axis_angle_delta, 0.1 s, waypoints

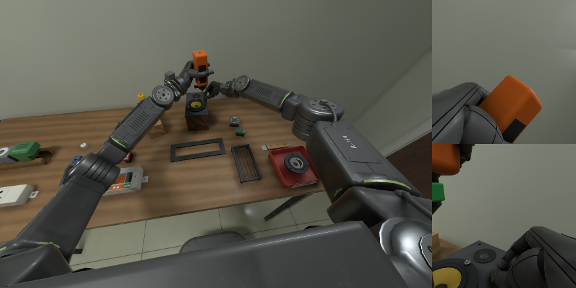R 722 -56 108, 6 69 -72, 95 17 24, 0, tips 19 33 103, 13 51 106, 5 37 61, -8 34 54, -18 33 49. L 657 -67 276, 6 -100 6, -97 -8 -22, 26, tips 20 -3 104, 17 -44 99, 4 -38 92, -9 -36 91, -24 -43 90. Base. Camera 124 -12 522, 60 -9 -80, -15 -99 0

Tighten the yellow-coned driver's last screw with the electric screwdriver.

right position: 0.1 0.1 -0.6; rotation: -0.63 0.51 -0.59 0.5; gripper: 0.2; thumb: -0.6 -0.5 0.2; index: 0.0 -0.1 -0.1; middle: 0.0 0.0 0.0; ring: 0.0 0.0 0.0; little: 0.0 0.0 0.0
left position: 0.1 0.0 -0.5; rotation: -0.03 0.38 -0.92 0.5; gripper: 1.0; thumb: -0.7 -0.7 0.1; index: 0.0 1.5 -0.8; middle: 0.2 0.9 -1.0; ring: 0.2 1.1 -1.0; little: 0.7 0.9 -0.5
base: 0.0 0.0 0.0
